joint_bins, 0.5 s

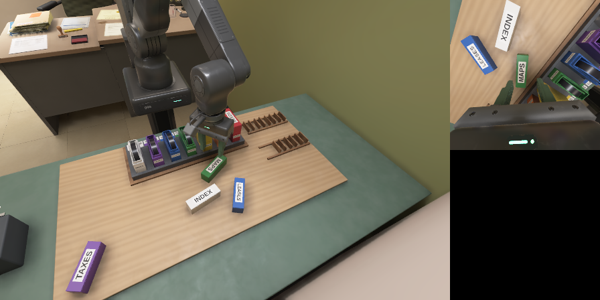R joints -15 43 87 0 50 64, 563 64 116, 0 0 -100, -77 -64 0, 50. Torso joints 459. Base. Camera 942 -89 575, -59 31 -75, 42 91 4

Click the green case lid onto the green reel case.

129 148 123 128 115 158 115 128 128 128 128
